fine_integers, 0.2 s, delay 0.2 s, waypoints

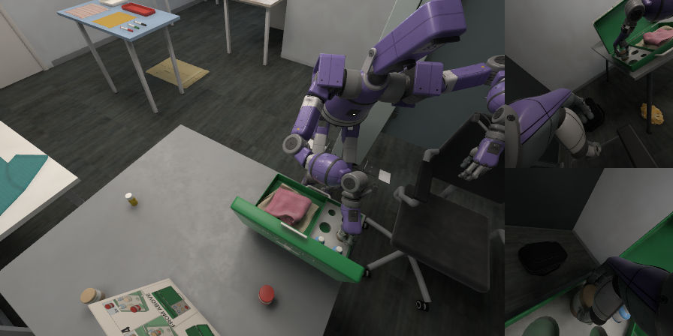R 644 -68 808, 0 0 -100, 100 10 0, 37, tips 15 19 125, 24 70 125, 6 71 125, -10 43 55. L 383 362 948, 0 0 -100, -94 34 0, 45, tips 15 -17 124, 24 -76 125, 7 -77 125, -10 -40 66. Base. Camera 1029 -385 1648, -61 -8 -79, -14 99 1
64369,-6795,80815,-21107,-23256,40,3672,1474,1907,12480,2353,7020,12535,559,7138,12534,-1028,4329,5531,38347,36223,94826,17992,-25723,8,4513,1505,-1651,12419,2417,-7613,12509,668,-7714,12515,-988,-4000,6598,0,0,0

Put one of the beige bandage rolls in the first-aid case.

64293,-6805,79862,-21106,-23264,20,2231,1709,3906,12030,2253,6020,12235,620,6114,12251,-1025,4236,5616,38343,36216,94778,17830,-25828,4,4528,1517,-1568,12418,2414,-7618,12507,665,-7765,12510,-987,-3979,6589,-8,25,0
